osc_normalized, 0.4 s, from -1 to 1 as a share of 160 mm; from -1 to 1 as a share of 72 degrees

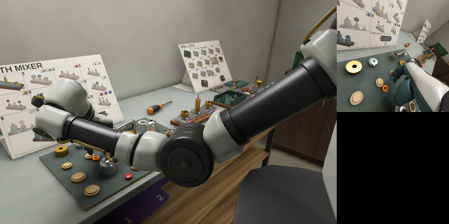R 589 -255 58, 0 0 -100, 13 -99 0, 32, tips 15 23 124, 24 70 125, 6 70 126, -10 40 66, -22 39 60. Base. Camera 165 221 434, 34 -85 -39, -93 -37 2

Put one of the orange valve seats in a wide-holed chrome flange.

[0.002, 0.005, -0.025, 0.000, 0.000, 0.000, 0.34, 0.000, 0.000, 0.000, 0.000, 0.000, 0.000, 0.000, 0.000, 0.000, 0.000, 0.000, 0.000, 0.000, 0.000, 0.000, 0.000, 0.000, 0.000]
